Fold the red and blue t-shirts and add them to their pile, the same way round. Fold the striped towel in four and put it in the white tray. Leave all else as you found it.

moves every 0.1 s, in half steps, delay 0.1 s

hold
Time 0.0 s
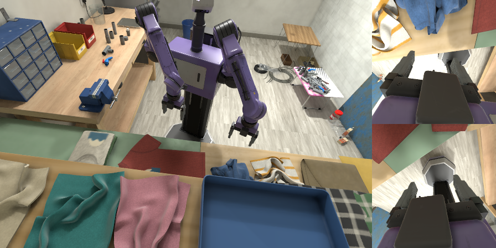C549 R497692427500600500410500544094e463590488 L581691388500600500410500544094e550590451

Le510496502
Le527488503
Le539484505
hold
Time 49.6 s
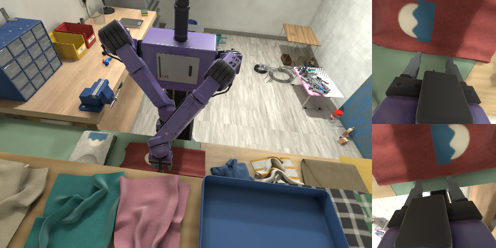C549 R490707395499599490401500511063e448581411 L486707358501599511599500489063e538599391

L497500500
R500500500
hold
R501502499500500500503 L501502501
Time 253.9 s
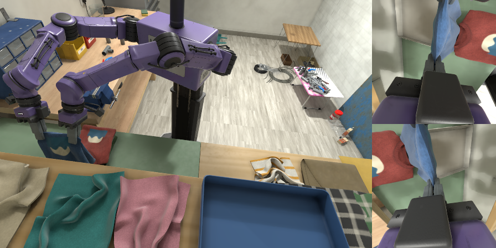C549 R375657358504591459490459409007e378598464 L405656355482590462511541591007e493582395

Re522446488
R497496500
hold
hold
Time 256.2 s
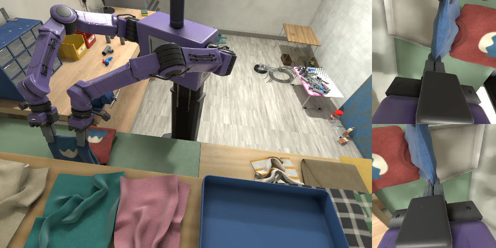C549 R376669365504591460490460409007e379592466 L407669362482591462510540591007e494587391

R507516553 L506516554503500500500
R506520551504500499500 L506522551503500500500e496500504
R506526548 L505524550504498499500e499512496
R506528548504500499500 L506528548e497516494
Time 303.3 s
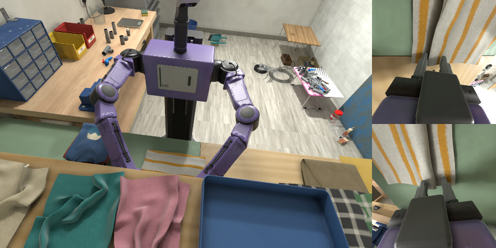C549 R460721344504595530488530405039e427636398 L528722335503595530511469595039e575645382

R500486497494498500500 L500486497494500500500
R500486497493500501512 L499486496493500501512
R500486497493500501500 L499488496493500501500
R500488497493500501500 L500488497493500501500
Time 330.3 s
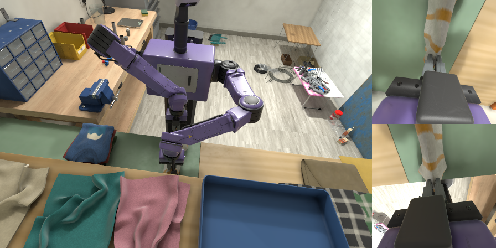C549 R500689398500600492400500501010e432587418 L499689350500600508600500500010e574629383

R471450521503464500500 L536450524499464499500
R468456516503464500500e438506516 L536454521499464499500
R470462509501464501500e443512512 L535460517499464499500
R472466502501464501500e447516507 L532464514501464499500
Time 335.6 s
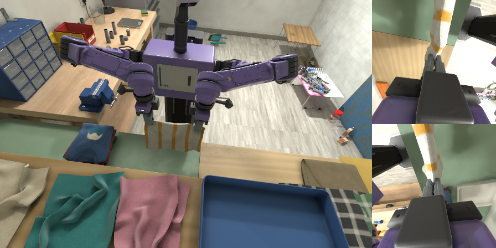C549 R474648375505600500487500401009e402600422 L522648369494600501512500599009e600598406

L496500501 B500500456
R496500501499500499500 B500500447
B500500438
L499498501500502500500 B500500432
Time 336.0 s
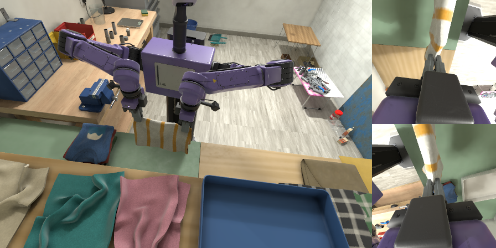C549 R461648380505600499475500403009e395600436 L508648368495600501524500597009e590598394

B500500427
R499500501500502500500 B500500423
L499500501 B500500420
R499498501 B500500420
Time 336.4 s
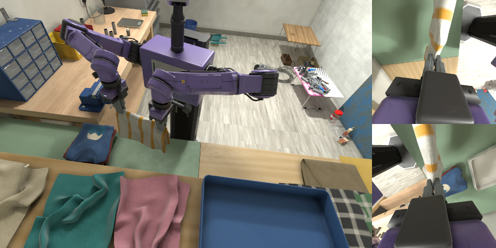C549 R441648392505600497455500411009e388601461 L484648370495600503545500589009e570597378

L499500501499502501500 B500500422
B500500424
B500500428
L501498499500502500500 B500500434
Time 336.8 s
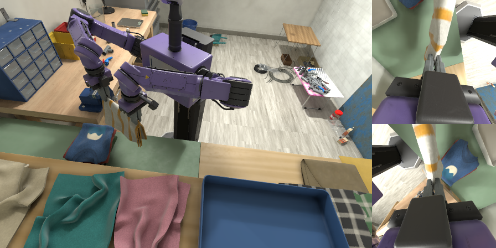C549 R422648409504600496435500424009e387600488 L458648378496600503565500576009e544597365

B500500442
B500500451
R501500499 L503500500 B500500461
B500500471
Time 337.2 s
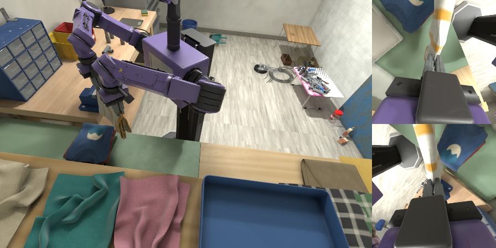C549 R411648425503600496423500437009e391600509 L441648388496600504577500563009e523597360

R503500497 L504500499 B500500481
hold
L503500497
B502500501
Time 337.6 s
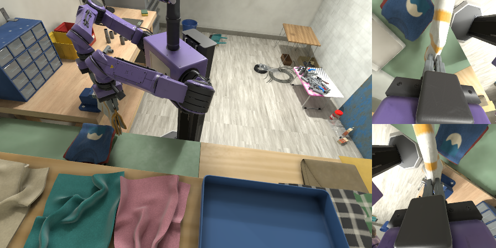C549 R408648431503600495419500442009e393600516 L436648392497600504581500558009e516598359

B504500501
B506500500
B507500500
B508500500
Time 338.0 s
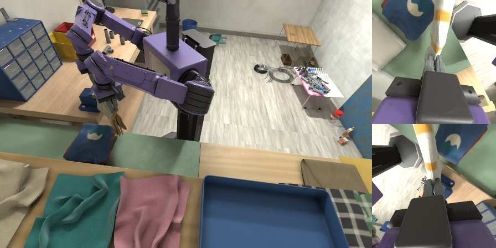C549 R407648430503600495419500441009e392600515 L435648391496600504581500558009e515598358

B509500500
B510500500
B510500500
B510500500
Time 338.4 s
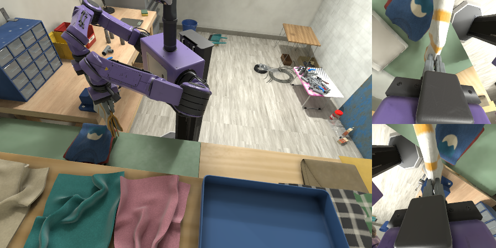C549 R404648428503600495419500441009e389600513 L432648388496600504581500558009e512598356

B510500500
B510500500
B510500500
B509500500
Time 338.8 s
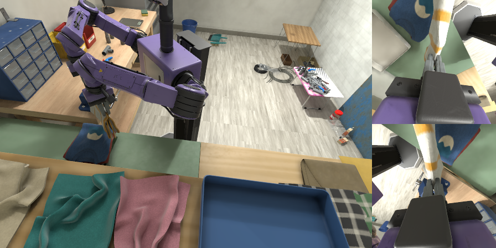C549 R400648425503600496419500441009e385600510 L428648386497600504581500558009e509598353

B507500500
B506500500
B505500500
B504500500
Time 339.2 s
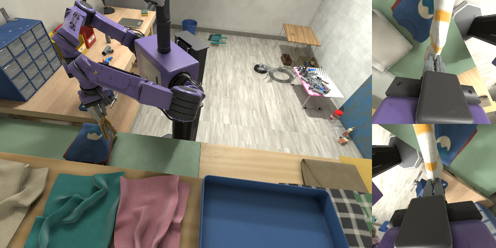C549 R397648423503600496419500441009e382600508 L425648384497600504581500558009e505598351

hold
hold
hold
hold
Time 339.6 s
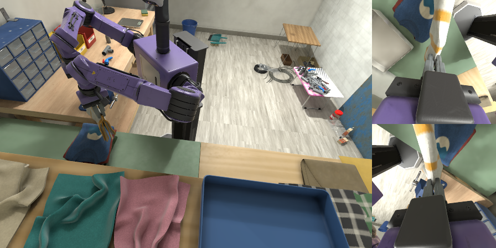C549 R396648423503600496419500441009e381600508 L425648383497600504581500558009e505598351

hold
hold
hold
hold
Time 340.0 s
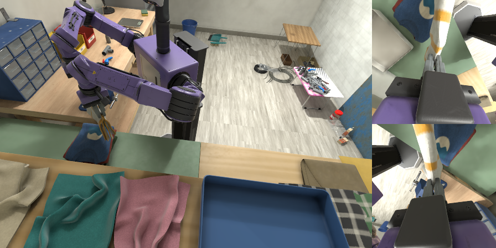C549 R397648423503600496419500441009e381600508 L425648383497600504581500558009e505598351

hold
hold
hold
hold
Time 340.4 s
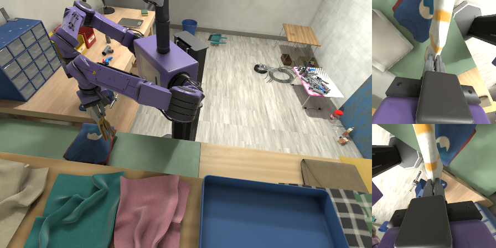C549 R397648423503600496419500441009e382600508 L425648383496600504581500558009e505598351

hold
hold
hold
hold
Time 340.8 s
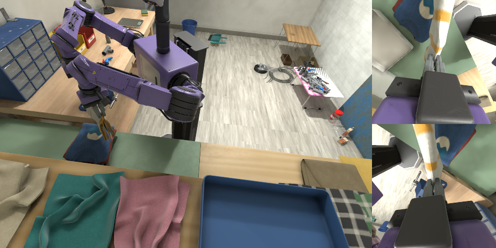C549 R397648423503600496419500441009e382600508 L425648383497600504581500558009e505598351

hold
hold
hold
hold
B500500507
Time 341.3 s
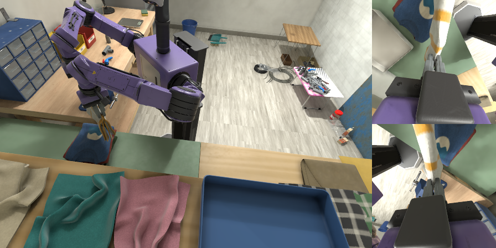C549 R397648423503600496419500441009e382600508 L425648383497600504581500558009e505598351

B500500521
R501500499 L501500499 B500500538
L504500496 B500500552
R504500496 B500500562
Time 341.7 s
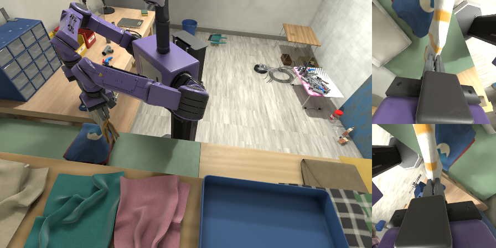C549 R402648414504600496425500434008e378600497 L434648377496600504575500566009e517598353

B500500568
R501498499500498500500 L503498500500498500500 B500500570
B500500568
B500500562
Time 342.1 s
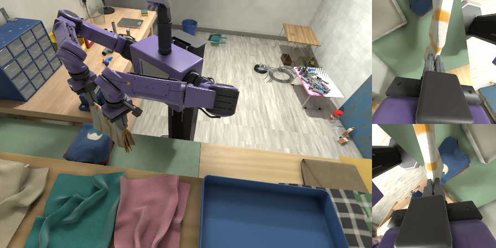C549 R414648398504600497438500422008e376600478 L452648368495600503562500578009e535598358

L499500501 B500500552
R500500503 B500500538
B500500522
R496500504
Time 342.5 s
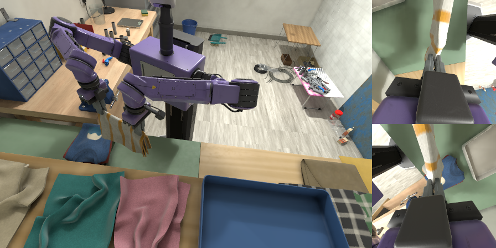C549 R425648387504600497450500413008e376600459 L467648363495600503550500586009e553598366

L494500503
hold
hold
hold
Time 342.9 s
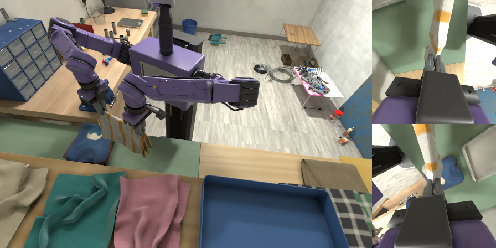C549 R425648387505600497450500413008e376600458 L467648363495600503550500587009e553598367

hold
hold
hold
hold
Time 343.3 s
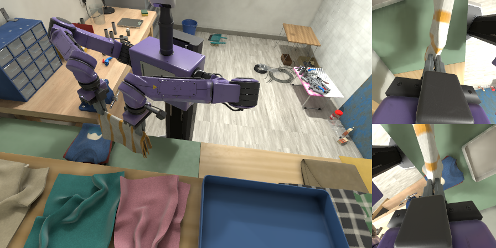C549 R425648387505600497450500413008e376600458 L467648363495600503550500587009e553598367

hold
hold
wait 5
Re510482508
Re525456518
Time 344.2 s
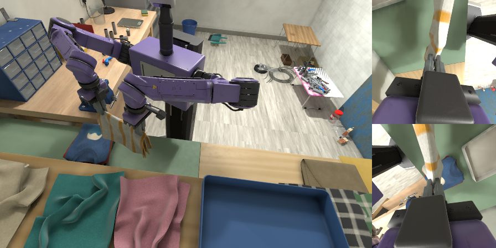C549 R425648387505600497450500413008e377600459 L467648363495600503550500587009e553598367

Re540436526
Re550428528
Re558428528
Re565430527
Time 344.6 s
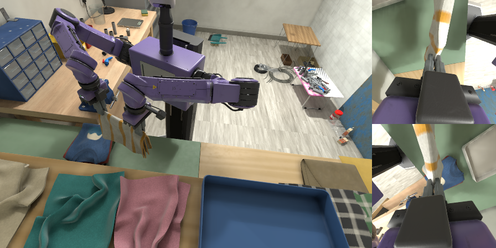C549 R425648387505600497450500413008e382591462 L467648363495600503550500587009e553598367

Re571434525
Re567444520
hold
hold
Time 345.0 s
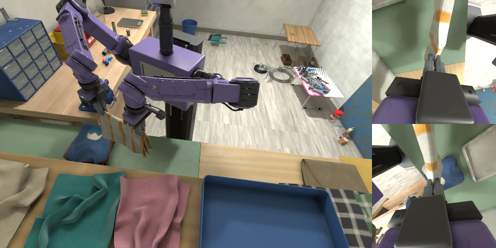C549 R425648387505600497450500413008e393580466 L467648363495600503550500587009e553598367

hold
hold
hold
hold
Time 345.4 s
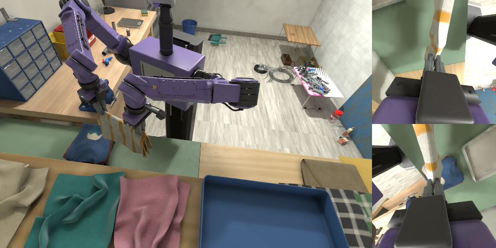C549 R425648387505600497450500413008e396578467 L467648363495600503550500587009e553598367

hold
R500500500
hold
R487502498496498501500 L490502501496498501500
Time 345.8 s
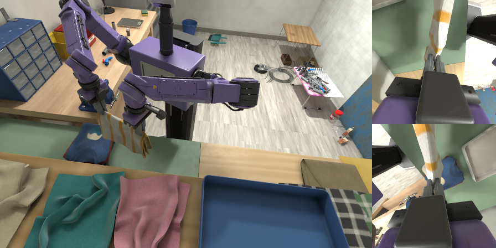C549 R425648387505600497450500413008e396578467 L467648363495600503550500587009e553598367

R468506494491494505500 L473506500493494504500
R441510489485490508500 L450510502484490506500
R416516482478486512500 L428514501477486510500
R401520477471484513500 L414518500471482513500
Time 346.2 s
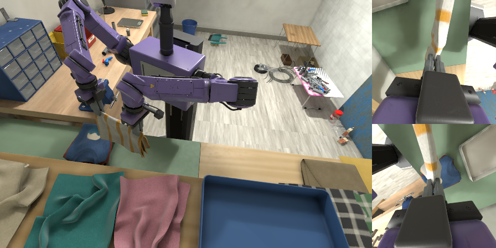C549 R421649386503600493452495412008e393579468 L463649363494600499548504588008e551596367

R395522471470482514500 L407522499470482514500e430484507
R397522470468482516500 L408522497468482516500
R400522464468482516500 L411522494468482516500
R404522460465484515500 L415524490467484517500
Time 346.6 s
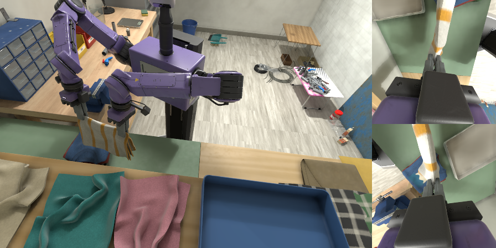C549 R404653381497597477462478410008e385584474 L448653363488597481538522590008e538593368

R406524459464486514500 L417524489465484515500
R409524456464486514500 L417524483464486514500e417490527
R410526455463486512500 L419526479464486511500e412496529
R415526451463488512500 L421528472463486510500e409502531
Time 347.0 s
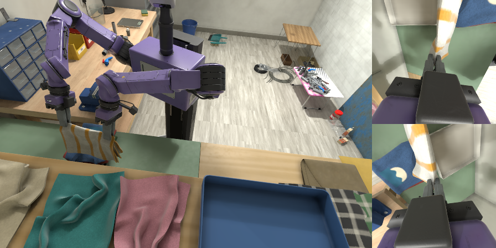C549 R387657374493591458473458414008e377591478 L434657361484591461527542587008e524590372

R416526447463488512500 L422528468461488511500
R422526447464488511500 L426526467464488511500
R429524449466488510500e467552500 L434524466466488510500
R440520455470490509500e473548497 L443522468470490509500
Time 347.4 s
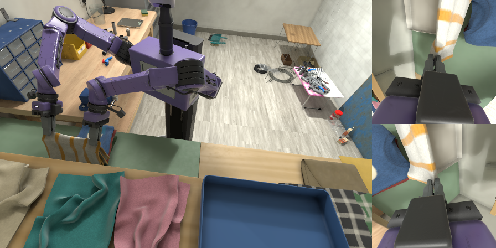C549 R373662366491579440482439422008e370599480 L420662356483580442518560578008e509591378

R452516462476492506500 L456518472474492507500
R469510474483496505500 L471512480
R485504487490498504500 L488506490490498504500
L497500497
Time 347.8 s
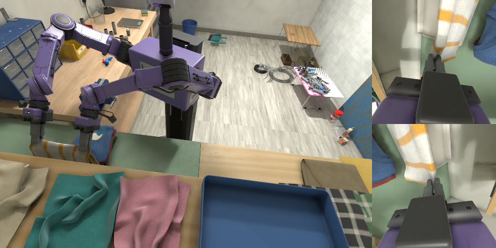C549 R364666359492570429488428431008e367606479 L412666351484570430512572569008e498594382

R501498499
hold
hold
hold
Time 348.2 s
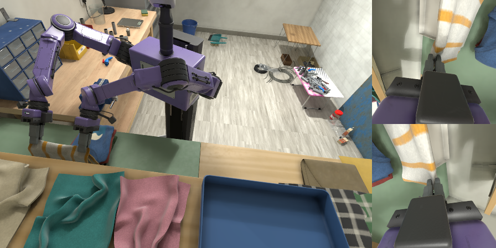C549 R364666358492568427489427432008e367606479 L411666350483568429511573567008e497595383

hold
R501498499
R501496499 L501498499
hold
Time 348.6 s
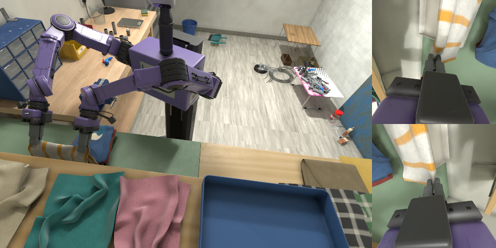C549 R363666358492568427489427432008e367606479 L411666350483568429511573567008e497595383

hold
hold
hold
hold
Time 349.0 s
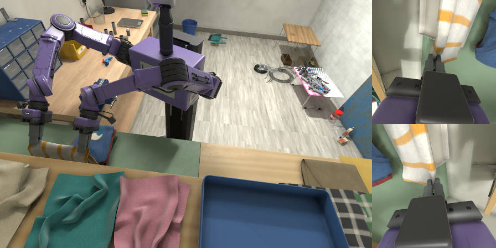C549 R364665358492568428489427432008e367606479 L411666350483568429511573567008e497595383

hold
hold
hold
hold
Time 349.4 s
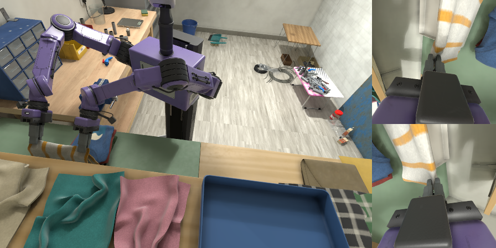C549 R364665358492568427489427432008e367606479 L411666350483568429511573567008e497595383

hold
hold
R491506487493500501500 L492506488494500503500
R480512469489500502500 L481512474489498502500
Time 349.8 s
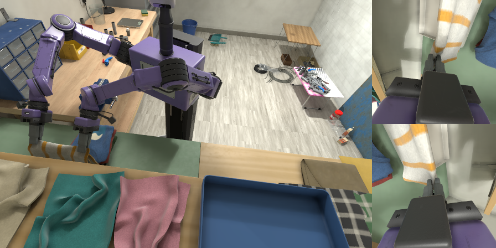C549 R364665358492568427489427433008e367606479 L411666350483568429511573567008e497595383

R467520449481498503500 L468518456481498503500e464532503
R459524434477498505500 L459522443477498505500e457542504
R457526426473498506500 L459526434474496504500e455550504
R460524423471498507500e501536439 L462526432473496506500e456554505
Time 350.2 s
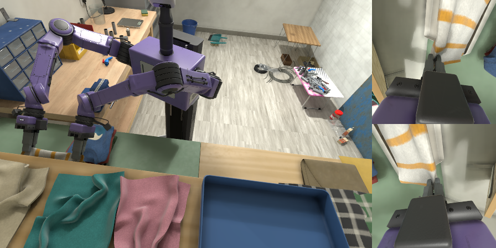C549 R358669349491561421491420440008e366609473 L406669342483561422509579560008e493599383

R467520422471498507500e500546441 L469522431473498506500e466560493
R475518422473498506500e495566445 L476520430473498506500e474562486
R482518421477498505500e498570445 L483520428477498505500e482556484
R485518421483498502500e504568442 L488520427481500503500
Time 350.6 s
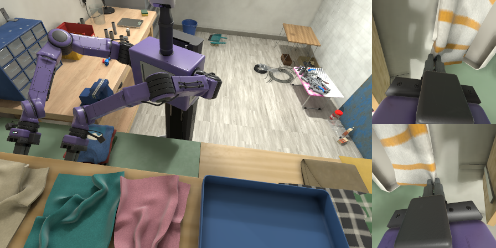C549 R353673336490547412495412453008e367615463 L401673330484548414505588548008e486609382

R487518423486500502500e514558436 L491520427484500504500
R489518423487500501500e526550430 L492520426486500502500
R491518425487500501500e536540424 L492518426487500501500e496558484
R491516425487502501500e548534419 L492516426489502502500e495562480
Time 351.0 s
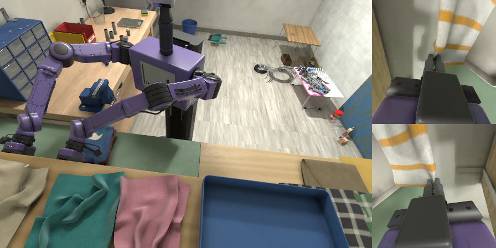C549 R351677321490539409495408461008e371626448 L399677316484539409504592539008e483621380

R491514427489500502500e555532420 L495516429489502502500e498558486
R492510434489500502500e557534423 L496514433489500502500
R493506447491500502500e552534439 L497510446490500501500
R496502460493502501500 L496504460493500501500
